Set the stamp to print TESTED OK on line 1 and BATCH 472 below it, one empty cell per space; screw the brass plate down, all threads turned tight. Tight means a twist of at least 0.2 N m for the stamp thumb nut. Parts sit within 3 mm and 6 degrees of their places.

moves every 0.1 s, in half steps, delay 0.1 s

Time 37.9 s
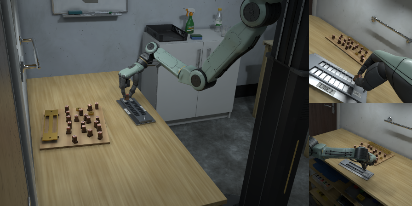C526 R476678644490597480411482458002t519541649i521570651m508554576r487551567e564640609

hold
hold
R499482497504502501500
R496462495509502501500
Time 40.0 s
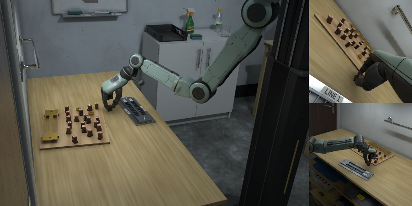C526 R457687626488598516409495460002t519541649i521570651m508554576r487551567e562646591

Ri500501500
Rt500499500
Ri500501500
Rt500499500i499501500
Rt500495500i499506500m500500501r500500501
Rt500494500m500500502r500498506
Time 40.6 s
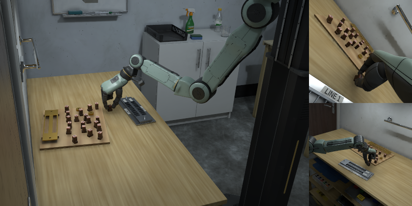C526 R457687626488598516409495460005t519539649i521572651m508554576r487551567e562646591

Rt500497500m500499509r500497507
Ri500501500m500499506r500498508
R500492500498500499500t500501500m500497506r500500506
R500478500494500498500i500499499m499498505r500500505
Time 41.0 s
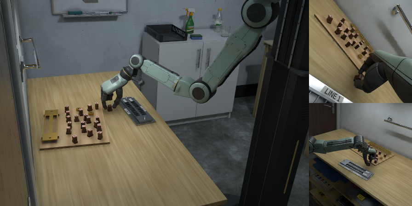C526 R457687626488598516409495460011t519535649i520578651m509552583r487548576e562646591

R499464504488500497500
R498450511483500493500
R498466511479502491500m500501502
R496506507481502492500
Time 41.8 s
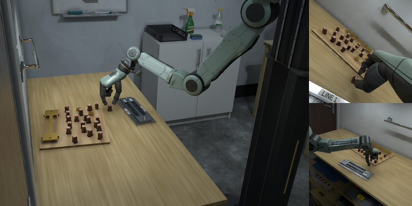C526 R456682628495600498408494461010t519535649i521577650m508551589r487548579e556640598

Rm500501501
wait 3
R500512500500498500500
R498522499
R498518499
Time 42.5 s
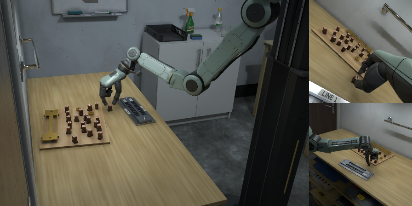C526 R456683627495600498408494461011t519535649i521577650m508552590r487548579e556640598

R500512500
hold
hold
hold
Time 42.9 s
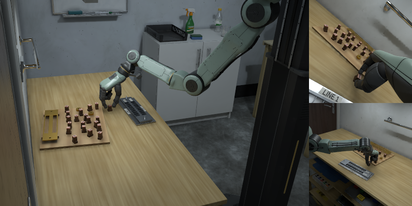C526 R456686627495600498408494461011t519535649i521577650m508552590r487548579e556641598

Rt500504500i500498500
Rt500505500i500496500
Rt500505500
Rt500505500i500496500
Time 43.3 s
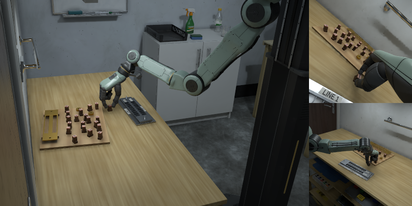C526 R456686627495600498408494461006t519539649i521575650m508552590r487548579e556641598

Rt500505500i500496500
Rt500505500i500496500
Rt500503499i500498499m500500499
Rt501506498i501494498m500500497r500501497
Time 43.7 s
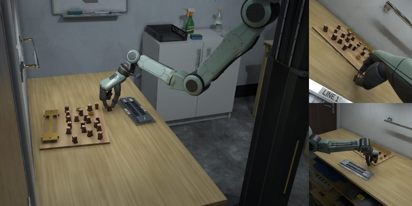C526 R456686627494600498408494461002t519542649i521573651m508552590r487548579e556641598

R500492500t501507497i501493497m500499496r500500496
R500476500497500501500t501508498i501492498m500500496
R507456504493500503500t501508498m500500496r500500497
R519440515491500503500m500500496r500500497
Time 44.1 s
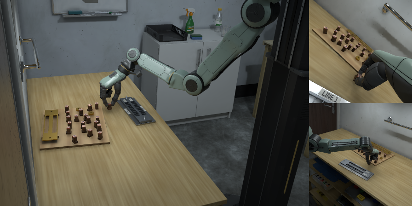C526 R456682627494600497408493461001t519542649i521572650m508552586r487548576e556640598

R538444530489502502500m500500496r500500497
R560462547489504502500m500500496r500501497
R573488556486504503500m500500496r500501497
R577510558486502503500
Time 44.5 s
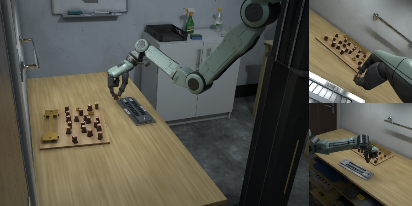C526 R466672635491599489408488463001t519542649i521572650m508553581r487549572e560641602

R560528547489502502500m500500497r500501497
R531540525492502502500
R511538509496500499500m500501498r500501498
R503522502498500499500m500501498r500502499
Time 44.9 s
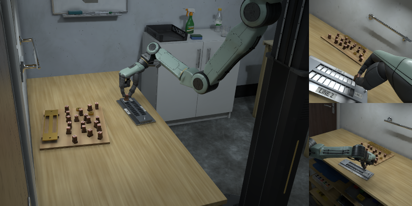C526 R476679643489598481408483466001t519542649i521572650m508553577r487550568e566642606

R500508500
R502502501
hold
hold
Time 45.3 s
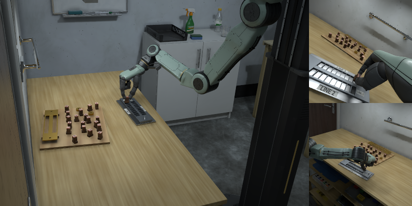C526 R477681643489598481408483466001t519542649i521572650m508554576r487552568e567642606

hold
hold
R499500497
hold
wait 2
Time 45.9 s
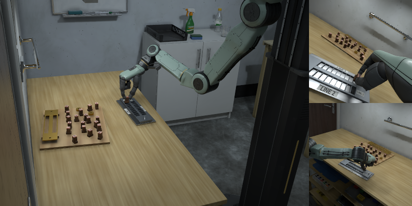C526 R477681643489598481408483466001t519542649i521572650m508554576r487552568e567642606

R499500504499496502500
R498502506499494502500
R499504504499496502500
R502506501
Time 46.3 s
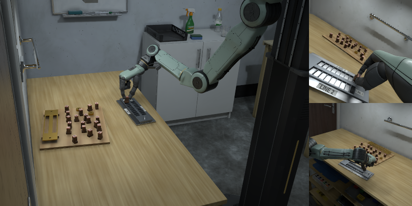C526 R476681644489597480409482463001t519542649i521572650m508554576r487552568e566641607

R502504501
R503502499501500498500
R500502500503500492500
R497502498506500487500
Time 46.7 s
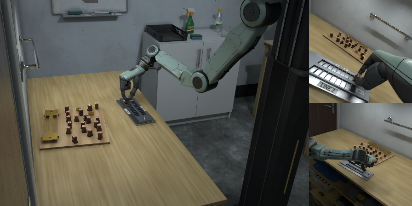C526 R477682644490598481409483463001t519542649i521572650m508554576r487552568e566641608

R494502498507498486500
R494502498506498487500
R493500500503500492500
R496502502502500497500
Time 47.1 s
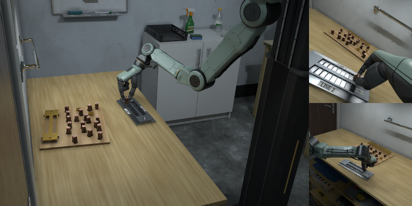C526 R476682644499599485408493462001t519542649i521572650m508554576r487552568e563640608

R500502500508500503500
R502502494514500507500
R504504491516500508500
R504504491514500507500
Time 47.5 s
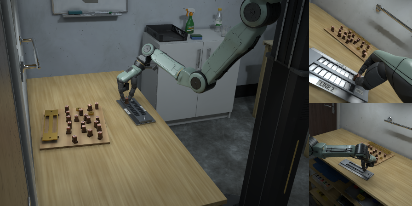C526 R476683643497600492408494461001t519542649i521572650m508554576r487552568e564641606

R502502494509500504500
R499502497503500502500
hold
R500500500
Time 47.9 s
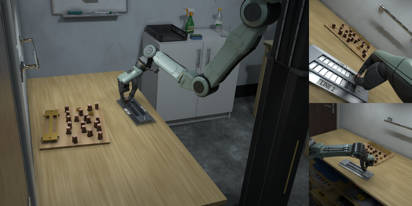C526 R476684643494600498408493461001t519542649i521572650m508554576r487552568e566644602

Rt501506498i501494498
R500502500t500502499i500498499
Rt500499500i500501500
R501502498
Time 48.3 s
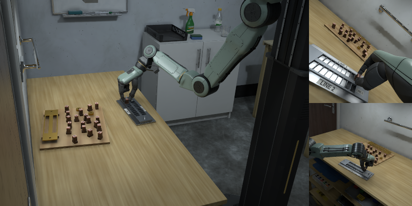C526 R476684643494600497408493461002t519542649i521572650m508554576r487552568e567644602

R501504498t500499500i500501500
R500502500t500499500i500501500
R500496500t500497500i499503500
R500488500t500495500i499504500m500499503r500498503
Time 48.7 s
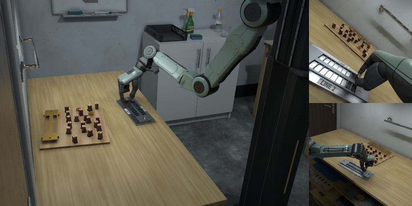C526 R476684643494600497408493461005t519540649i521574650m508554576r487552568e567644602

R499482497m500499505r500499506
R498474492500496500500i500501500m500497507r500499506
R494468477500492500500m500500508r500499507
R484472444500484500500r500499505
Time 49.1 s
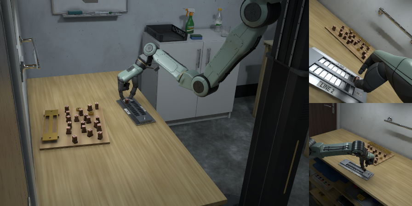C526 R476680641494600497409493459010t519535649i521577650m508551582r487551574e566644602

R477484412500476500500m500500504r500498505
R471492392500470500500m499500503
R468494382500468500500m499500503
R467496380498464499500
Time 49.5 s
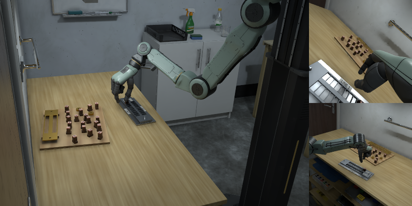C526 R470676621494600497418493443010t519535649i521577650m508552587r487548579e563644597

R469498381498462499500m500501502
R468500382500462500500
R467500380500462500500
R467500380498464499500
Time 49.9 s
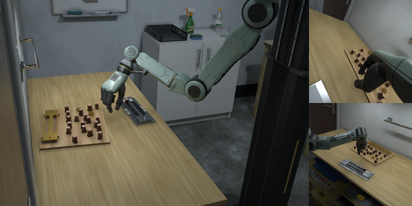C526 R463676595496600496438495422010t519535649i521577650m508553589r487548579e557643590

R469502381497464501500
R469502384497466501500
R472506390498470499500
R475510414500478500500
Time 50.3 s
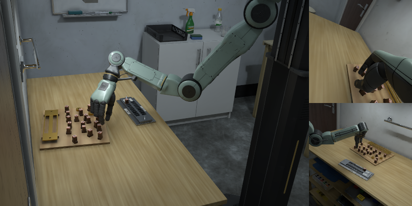C526 R457676569498600495460495408010t519535649i521577650m508553589r487548579e548640582

R484516441499486502500
R493512471499492502500
R498508492
hold
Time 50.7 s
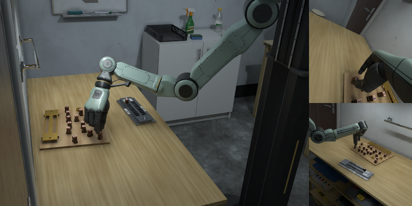C526 R454679558498600495470495405010t519535649i521577650m508553590r487548579e543637577

hold
hold
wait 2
R501512503
R501522503
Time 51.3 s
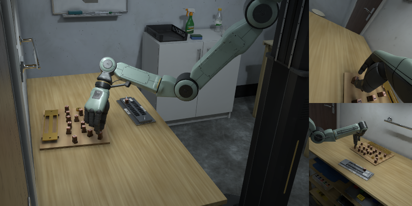C526 R454679558498600495470494405010t519535649i521577650m508553590r487548579e543637577

R500520500
R500512500499500502500
hold
R502502501
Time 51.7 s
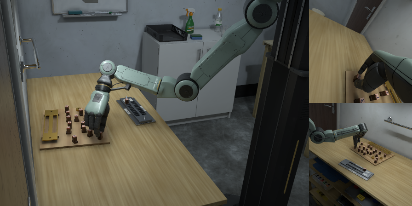C526 R454683558498600494470494405010t519535649i521577650m508553590r487548579e543638577

R500500500
hold
Rt500502500i500498500
Rt500506500i500495500
Ri500495500
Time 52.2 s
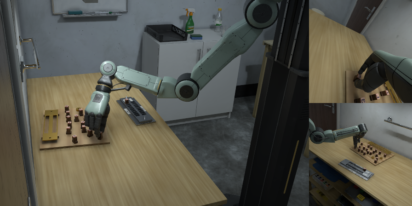C526 R454684558498600494470494405009t519536649i521576650m508553590r487548579e544638577

Rt500505500i500494500
Rt501505500i501494500
Rt500502499i500497499
Rt501506498i501494498m500500498r500500498
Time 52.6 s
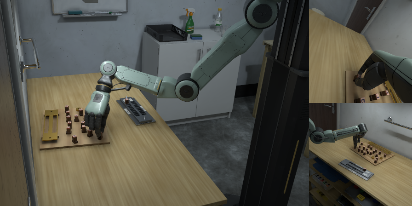C526 R454683558498600494470494405002t519541649i521571651m508553590r487548579e544638577

Rt501508497i501493497m500500496r500500496
R500498500
R501482498t501509498i501492498m500500496r500500496
R502462504499502502500m500500496r500500497
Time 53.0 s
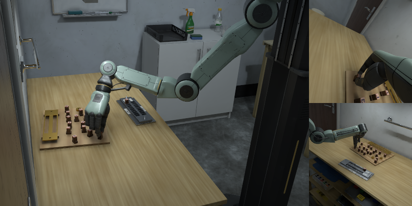C526 R454683558498600494470494405001t519542648i521571650m508553586r487548576e544638577

R510452528498512503500m500500496r500500497
R519454558498520503500t501508498m500500496r500501497
R528466584498526503500
R535480600497530505500m500500496r500501497
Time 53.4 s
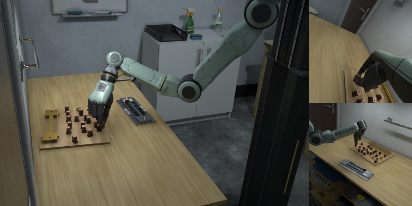C526 R456673567494600494460492409001t519542649i521571651m508553581r487549572e547640580

R536492605498532506500
R536496605499534504500m500500497r500501497
R536498605499536504500m500501497
R535500607501536506500
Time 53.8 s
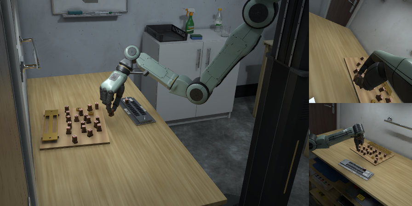C526 R464671590488599494439488422001t519542649i521571651m508553578r487550569e558645586

R535502607501534506500r500502499
R536502605501534506500
R537506604503534507500
R534506604503534507500
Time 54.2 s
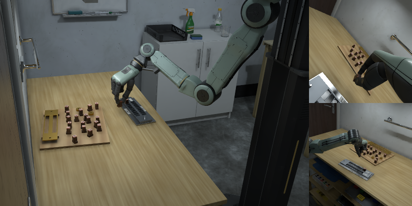C526 R472671613482598498421484441002t519542649i521571651m508554576r487552567e568648590

R534512601504532505500
R531520595504528505500
R522534565502520504500
R511542534503512502500
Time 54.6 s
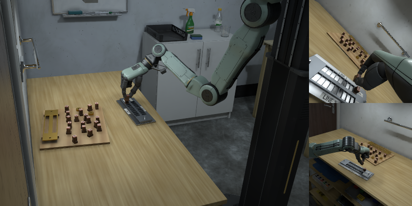C526 R478674635478597503411481460002t519542649i521571651m508554576r487552567e575650593

R503534509
R500516500
hold
R500500500
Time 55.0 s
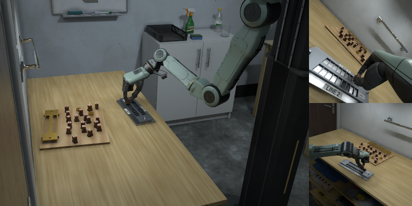C526 R479680637477597505409481462002t519542649i521571651m508554576r487552567e577651592

R500500500
R500500500
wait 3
R499500502500498500500
R497502505500496500500
R497506505
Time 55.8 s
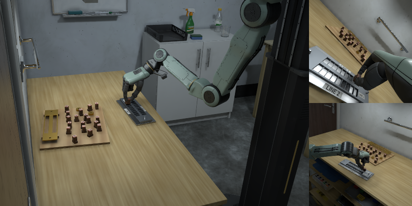C526 R479680638477597505410481462002t519542649i521571651m508554576r487552567e577651592

R501508503
hold
R504502501
R501502498504500493500
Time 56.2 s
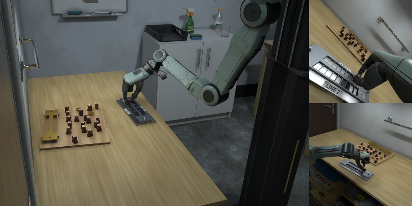C526 R479682638477597505410481461002t519542649i521571651m508554576r487552567e577650593

R497502498506500487500
R492502497507502486500
R495502497506502487500
R498500496
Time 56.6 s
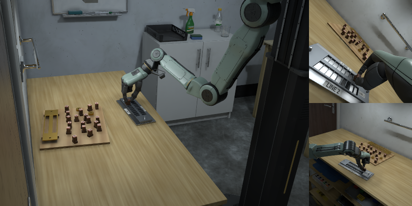C526 R479682638485598509409489461002t520542649i521571651m508554576r487552567e575650593

R501500496499500497500
R500502500493500496500
R497502505487500494500
R496504507484500492500
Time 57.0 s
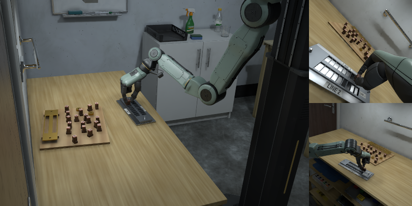C526 R479683637489599508408493461002t519542649i521571651m508554576r487552567e573649594

R496506507484500492500
R497504505491500496500
hold
hold
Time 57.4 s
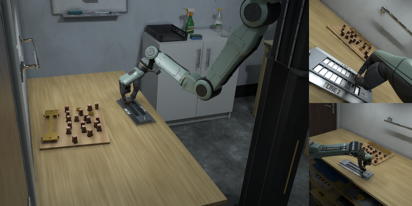C526 R478684639494600498408494462002t519542649i521571651m508554576r487552567e569646599

R501498498500500500500
R500500500t500506498i501493498
Rt500502499i500498499
R500502500t500499500i500501500
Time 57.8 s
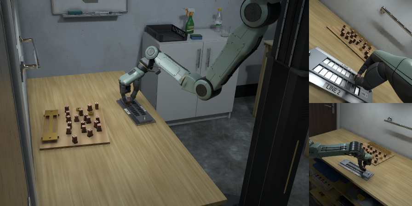C526 R478684639494600498408494462002t519542649i521571651m508554576r487552567e569646599

R500504500
Rt500499500i500501500
Ri500501500
R500496500t500497500i499503500
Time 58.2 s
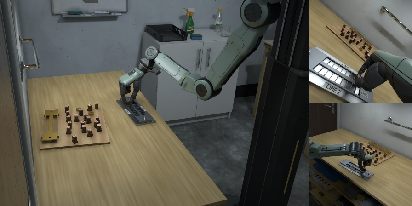C526 R478684639494600498408494462004t519540649i521573651m508554576r487552567e569646599

R500490500t500495500i499505500m500498503r500498503
R498482499t500496500m500500505r500497507
R496474492i500502500m500499509r500497508
R491470482500498500500m500499508r500498508
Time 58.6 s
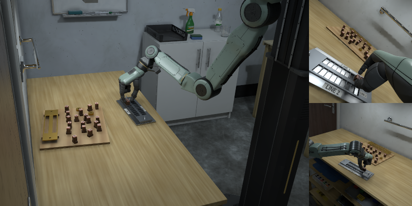C526 R478682639494600498408494462010t519536649i520577651m508553578r487550570e569646599

R475474455500496500500m500501505r500499506
R461484429500494500500m500500503
R453492411500492500500m500500503
R450494405500492500500m500500502
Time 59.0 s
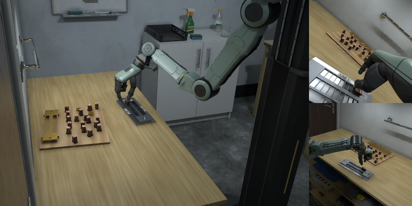C526 R473677629494600498409494459011t519535649i521577651m508553586r487548579e566646596

R449496404500492500500m500500502
R448496405500492500500m500500502
R448498405497492501500
R447498402499492502500
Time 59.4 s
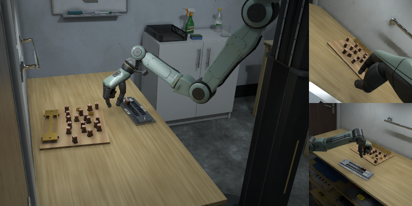C526 R461676608495600498411495454011t519535649i521577651m508553589r487548579e561646589

R447500402499492502500
R447498402499492502500
R449500404499490502500
R446500404499490502500
